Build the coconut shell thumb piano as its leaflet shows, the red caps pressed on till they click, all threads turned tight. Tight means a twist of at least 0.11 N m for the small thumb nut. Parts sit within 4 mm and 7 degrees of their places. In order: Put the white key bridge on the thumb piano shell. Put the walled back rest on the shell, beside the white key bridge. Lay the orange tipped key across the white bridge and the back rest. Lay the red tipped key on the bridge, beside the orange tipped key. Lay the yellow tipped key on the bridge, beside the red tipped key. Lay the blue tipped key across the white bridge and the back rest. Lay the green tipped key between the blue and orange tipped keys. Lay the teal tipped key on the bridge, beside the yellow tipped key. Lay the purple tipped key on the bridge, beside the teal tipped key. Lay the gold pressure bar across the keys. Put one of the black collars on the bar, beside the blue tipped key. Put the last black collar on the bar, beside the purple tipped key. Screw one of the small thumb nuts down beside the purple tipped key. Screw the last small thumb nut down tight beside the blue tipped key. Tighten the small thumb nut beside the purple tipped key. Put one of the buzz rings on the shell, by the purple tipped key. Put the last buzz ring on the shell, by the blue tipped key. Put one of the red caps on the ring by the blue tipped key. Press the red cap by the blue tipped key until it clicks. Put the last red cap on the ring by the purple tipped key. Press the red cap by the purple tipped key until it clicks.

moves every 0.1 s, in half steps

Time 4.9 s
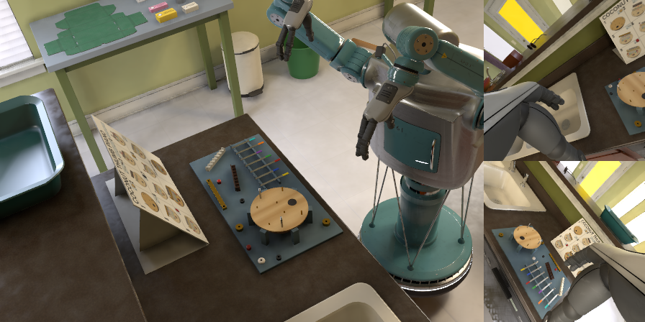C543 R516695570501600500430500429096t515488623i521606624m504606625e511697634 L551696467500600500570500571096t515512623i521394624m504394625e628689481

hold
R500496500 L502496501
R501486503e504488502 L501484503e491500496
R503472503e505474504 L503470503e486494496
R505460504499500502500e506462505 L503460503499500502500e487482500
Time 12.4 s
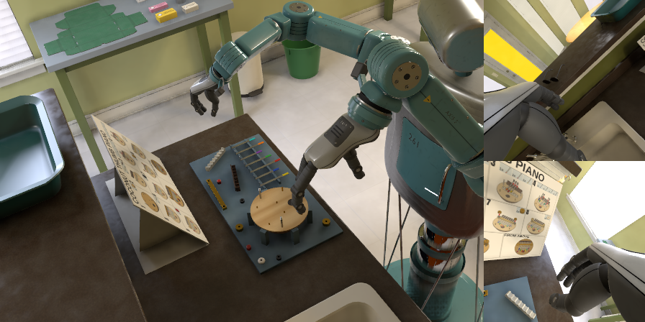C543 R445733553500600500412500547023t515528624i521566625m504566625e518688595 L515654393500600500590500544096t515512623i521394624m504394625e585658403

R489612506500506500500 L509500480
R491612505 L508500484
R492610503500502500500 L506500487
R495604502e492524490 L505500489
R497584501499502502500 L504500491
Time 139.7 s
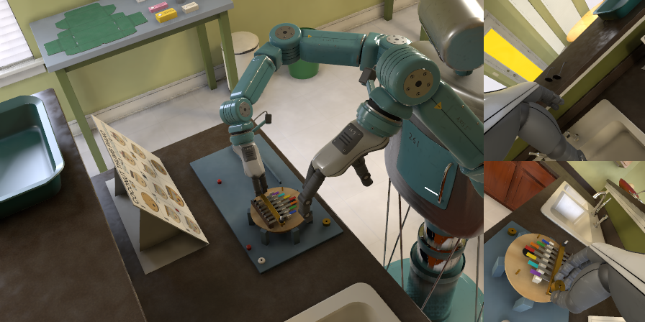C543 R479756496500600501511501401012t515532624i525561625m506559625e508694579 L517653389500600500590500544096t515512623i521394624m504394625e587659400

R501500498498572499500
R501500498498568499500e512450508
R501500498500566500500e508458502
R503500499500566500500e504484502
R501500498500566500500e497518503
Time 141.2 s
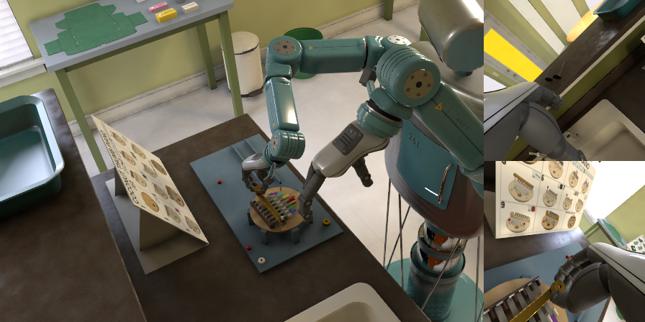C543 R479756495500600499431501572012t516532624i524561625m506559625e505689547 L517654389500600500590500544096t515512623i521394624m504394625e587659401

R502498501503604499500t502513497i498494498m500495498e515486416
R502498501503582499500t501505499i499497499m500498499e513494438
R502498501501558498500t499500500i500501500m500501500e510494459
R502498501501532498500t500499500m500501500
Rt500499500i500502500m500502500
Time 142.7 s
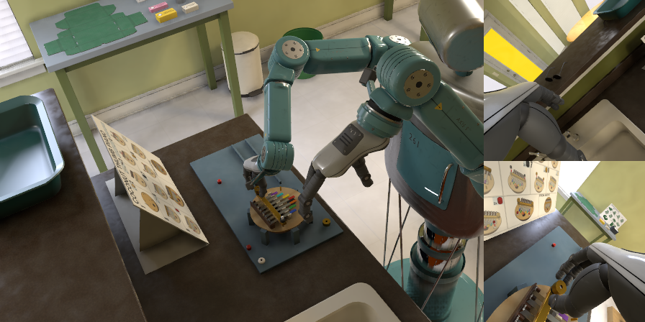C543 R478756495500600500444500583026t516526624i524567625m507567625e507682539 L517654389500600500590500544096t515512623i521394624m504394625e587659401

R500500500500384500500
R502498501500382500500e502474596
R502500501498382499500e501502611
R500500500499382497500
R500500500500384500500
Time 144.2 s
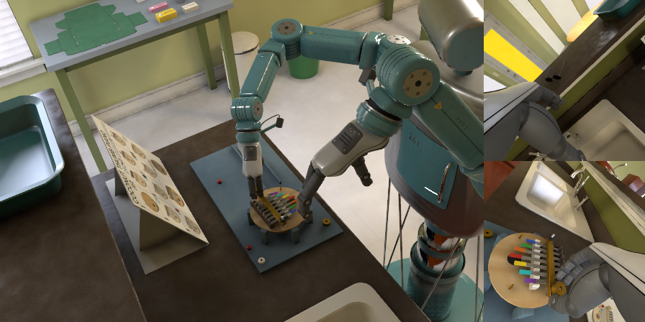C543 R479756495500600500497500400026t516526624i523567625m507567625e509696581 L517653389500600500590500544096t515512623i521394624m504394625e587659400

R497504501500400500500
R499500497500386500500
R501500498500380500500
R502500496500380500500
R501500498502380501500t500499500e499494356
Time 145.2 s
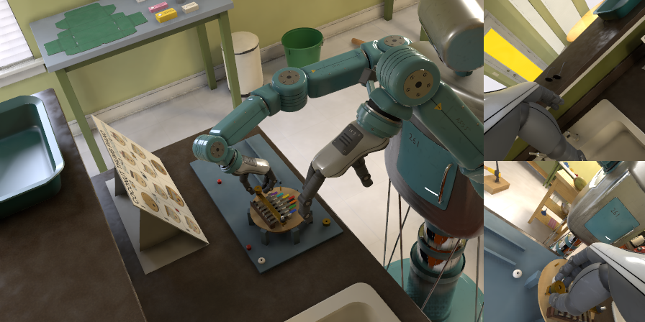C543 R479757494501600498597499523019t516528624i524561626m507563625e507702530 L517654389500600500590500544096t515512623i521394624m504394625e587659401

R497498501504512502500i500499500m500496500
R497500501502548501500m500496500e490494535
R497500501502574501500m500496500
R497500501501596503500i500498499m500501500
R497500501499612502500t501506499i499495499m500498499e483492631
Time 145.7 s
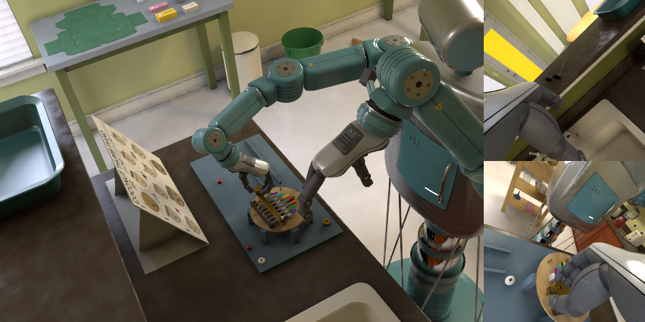C543 R479756494500600500598500478018t515526624i524561626m507559626e504700543 L517654389500600500590500544096t515512623i521394624m504394625e587659400

R497498501500618500500t501512498i499493498m499495498
R499498502498620499500t501515496i499491497m499492496e509486637
R499498502497618501500i499492497
R499498502497614501500t501513496i498491497m500491496e523470601
R499498502498604499500t503513497
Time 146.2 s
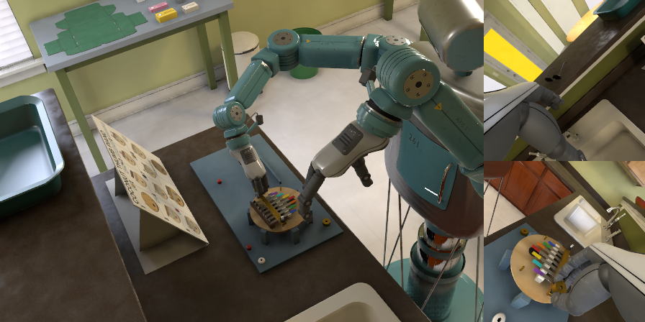C543 R478757495500600501529501404012t514531623i524558625m506559625e507696574 L517654389500600500590500544096t515512623i521394624m504394625e587659401

R500498500497586501500m500492497
R500498500497572501500e517448525 Le500498500
R501498503497568501500
R502498501500566500500e508468506
R502498501500564500500e502506510
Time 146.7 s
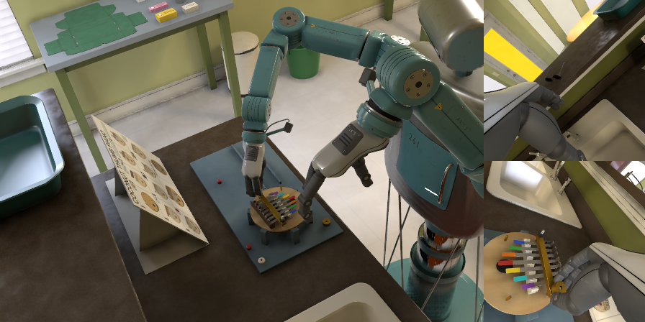C543 R479756495501600500462501408013t514530624i524558625m507559625e511685581 L517654389500600500590500544096t515512623i521394624m504394625e587659401

R500498500500564500500e497524507
R500498500499568502500e495528497 Le500498500
R498498499499580502500
R499498497499594502500
R499498497500606500500
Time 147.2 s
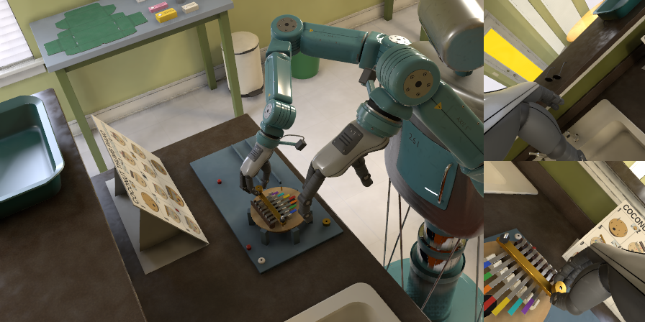C543 R479757495501600500412501453013t515530624i524558625m507558625e508690577 L517654389500600500590500544096t515512623i521394624m504394625e587659401

R501498498500614500500e477496408
R501498498499618502500
R501498498502620501500e487504390
R501498498500620500500
R503500499503618499500e504494396
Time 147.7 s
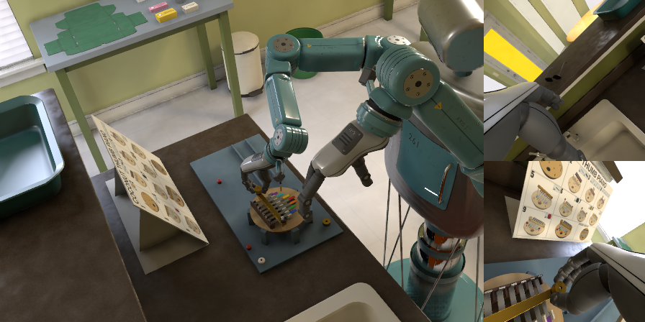C543 R478756495500600499416501554013t514530624i524558625m507558625e504691553 L517653389500600500590500544096t515512623i521394624m504394625e587658401

R503500499503612499500e512478402
R501498498503604499500t503513496i499493497m499493497e517476415
R501498498500582500500t501506499i499497499m500497499e515484439
R501498498500558500500t500499500i500501500m501500500e512490459
R501498498500534500500m500501500
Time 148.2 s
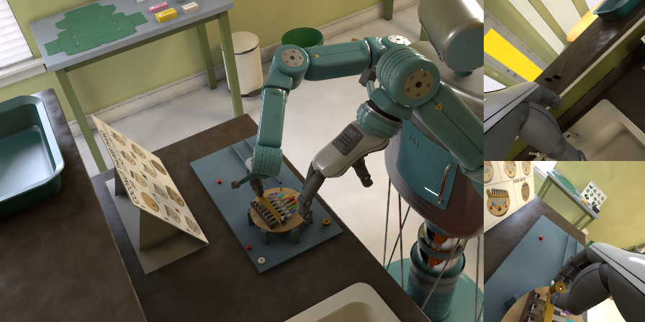C543 R479757495501600500482500598014t514529624i524559625m507559626e507687534 L517654389500600500590500544096t515512623i521394624m504394625e587659401

Rt500498500i500501500m500501500
Rt500498500i500502500m500502499
Rt500496500i500504500m500503499
Rt501497500i500508500m500508499
Rt501499500i499507500m500506500
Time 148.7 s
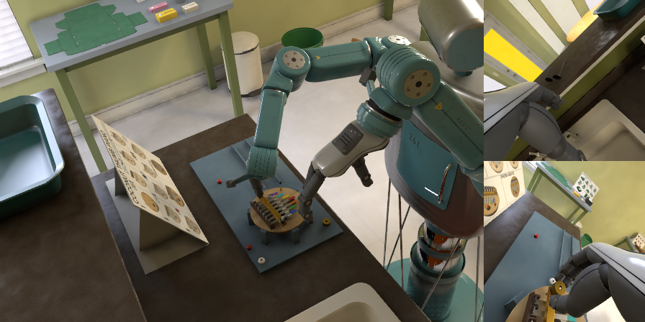C543 R479756495501600500488500599023t514525624i524564625m507564625e508687532 L517654389500600500590500544096t515512623i521394624m504394625e587659401

Rt501501500i499504500
R500500500500496500500
R500498500500480500500i500499500
R500498500499458502500
R500498500499434502500e496472533
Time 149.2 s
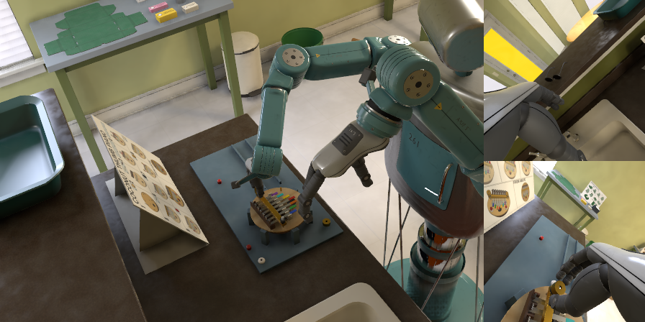C543 R479756494500600500473500596026t515526624i524567625m507568625e507686535 L517654389500600500590500544096t515512623i521394624m504394625e587659401

R500500500500412500500
R500500500502394501500
R500500500500386500500e497474582
R500500500500382500500
R499500502500382500500e506484602
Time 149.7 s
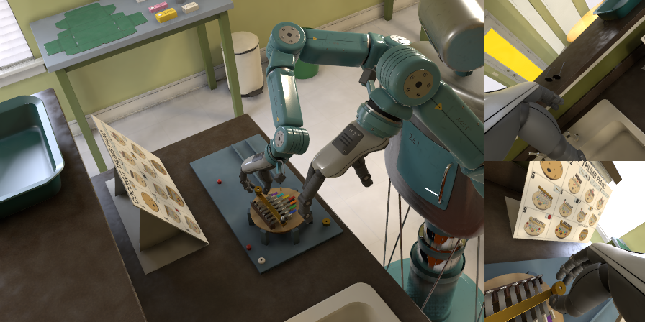C543 R479756494500600500406500534026t515526624i524567625m507568625e507679553 L517654389500600500590500544096t515512623i521394624m504394625e587659401

R500500500501380498500e508508612
R500500500501384498500
R499500502498392499500
R499500502498398499500
R497500501498412499500
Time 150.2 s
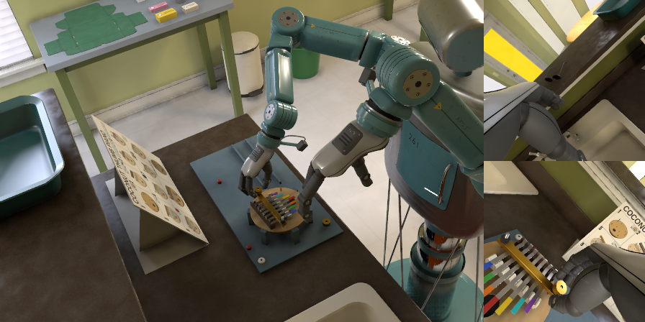C543 R479756494500600501422501438026t515526624i524567625m507568625e510682577 L517653389500600500590500544096t515512623i521394624m504394625e587659401

R496500500498426499500
R496500500498434499500
R496500500500436500500e497532512
R498498499500432500500e493562510
R499500502500428500500e490574502
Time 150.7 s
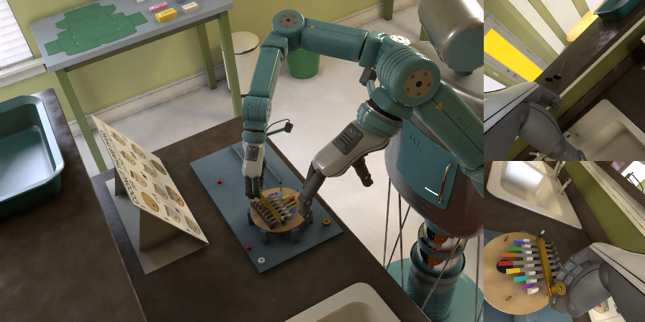C543 R479756494500600500474500403026t515526624i524567625m507568625e510689582 L517653389500600500590500544096t515512623i521394624m504394625e587658400

R499502502500426500500
R497502501500416500500
R499500497500400500500
R501500498500390500500
R501500498500384500500
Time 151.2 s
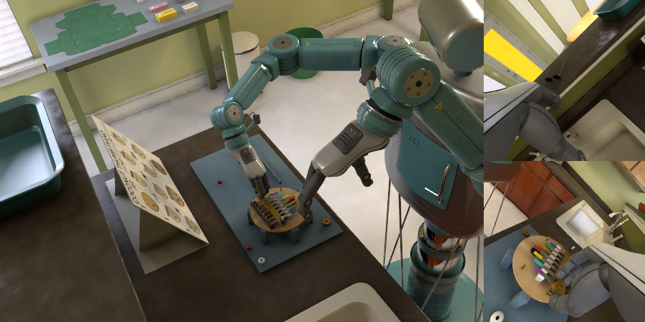C543 R478756494500600500553500415026t515526624i524567625m507568625e505701569 L517653389500600500590500544096t515512623i521394624m504394625e587659401

R501502498502380501500e486506363
R501502498502378501500i500499500
R501498498504386502500t500504500i500495500m500496500
R500500500504396502500i500495500
R499498502503414503500t500504500i500495500m500495500
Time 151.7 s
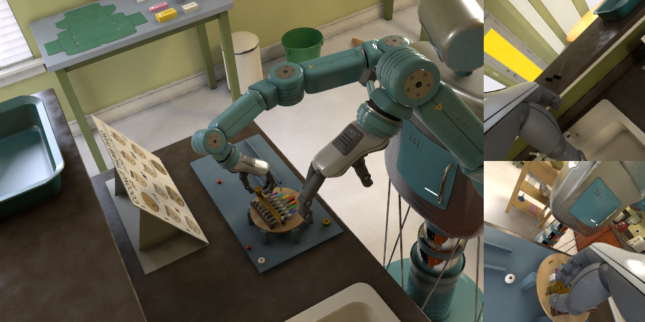C543 R479756494501600499600499501020t515529624i524563626m507565625e506703536 L517654389500600500590500544096t515512623i521394624m504394625e587659401

R499498502503438503500t500504500i500494500m500495500e514482442
R498498499503474503500t500499500i500494500m500495500
R498498499503512503500i500494500m500495500
R497500501502548501500t500504499i499497499m499499500
R497502501500576500500t501512497i499496498m499498498e481494569
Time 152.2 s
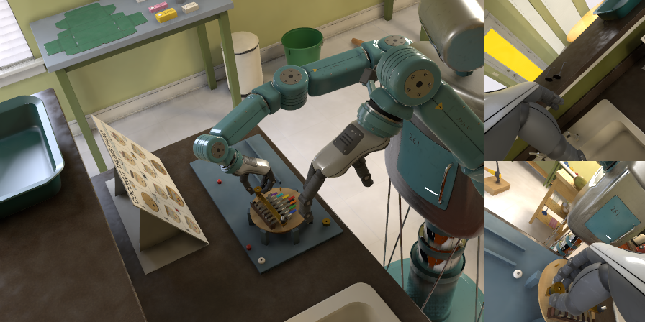C543 R479756494500600500599500513016t515528624i524558626m507560626e507701532 L518653389500600500590500544096t515512623i521394624m504394625e587659401

R497502501500598500500t502518495i498494497m499496497
R499500502500612500500i498492497m500494497
R500500500500618500500i498491497e498488642
R500500500499622502500
R500500500497620501500e519474626
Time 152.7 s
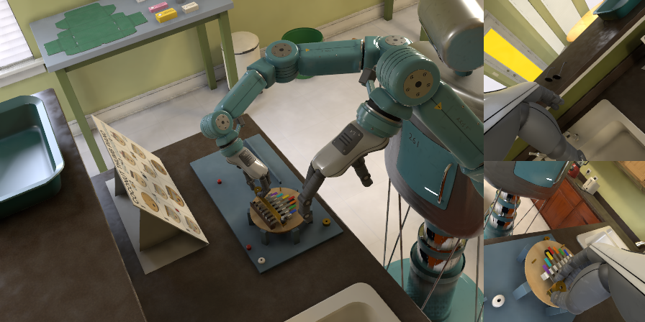C543 R478756494499600501565502424012t515532624i524559626m506560625e504698563 L517654389500600500590500544096t515512623i521394624m504394625e587659401

R499500502497616501500
R501498503496604498500
R502498501496586500500e519460549
R500500500497572501500
R500500500500568500500
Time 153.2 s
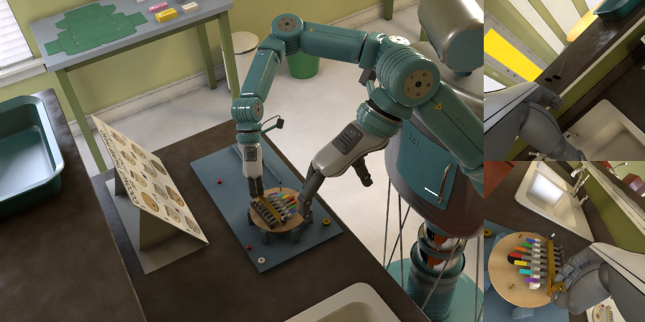C543 R478756494500600500484500401012t515532624i524559626m506560625e510688580 L517654389500600500590500544096t515512623i521394624m504394625e587659401

R502500501500566500500e509458500
R502500501500564500500e504490506
R502500501498564499500e497520505
R500500500498568499500e492530498
R498500499500580500500
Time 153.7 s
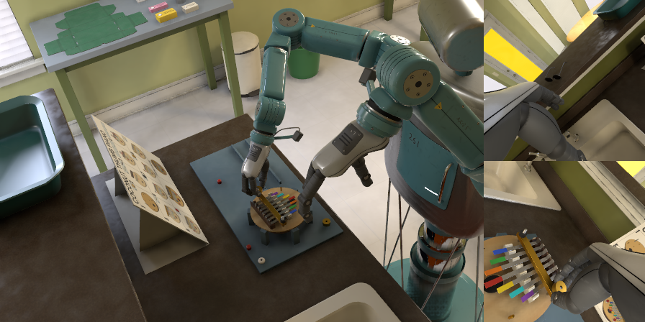C543 R479756495501600500432500427012t514532624i524559626m506560625e510687581 L517654389500600500590500544096t515512623i521394624m504394625e587659401

R498498499500592500500
R498498499499604502500
R498500499499614502500e478500410
R498500499500620500500
R501498498500622500500e488502388
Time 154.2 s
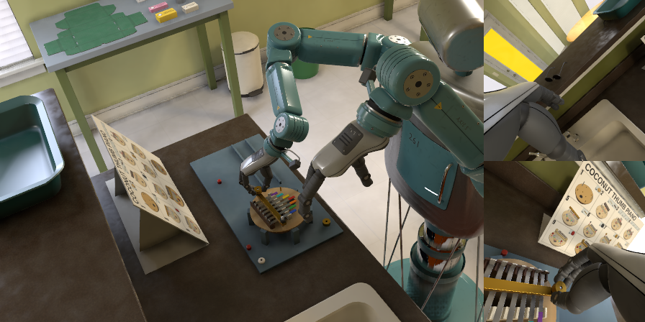C543 R478756494500600499401500512012t514532624i524559626m506560625e505688563 L517654389500600500590500544096t515512623i521394624m504394625e587659401

R501498498502622501500
R503500499503622499500e502510395
R503500499501616498500e511494406
R503500499501606498500t503514496e517482415
R503498499500586500500t502507499i499496499m500497499e516486437
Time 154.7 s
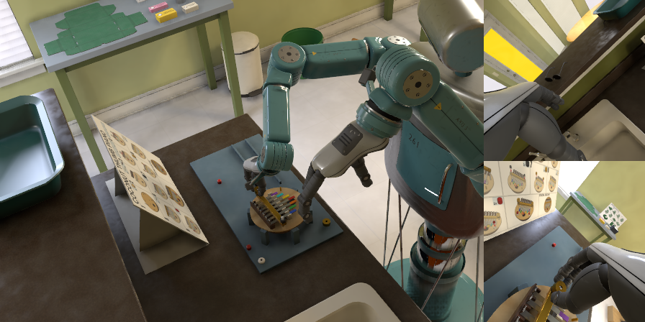C543 R478756494500600500461500592012t514532624i524559626m506560625e506687538 L517654389500600500590500544096t515512623i521394624m504394625e587659401

R503498499500562500500t499500500i499500500m500501500
R501500498500536500500t500499500i500501500e506502477
R500500500t500498500i500501500m500501500
Rt501498500i500502500m500502500
R502500501500500500500t500497500i500503500m500503500
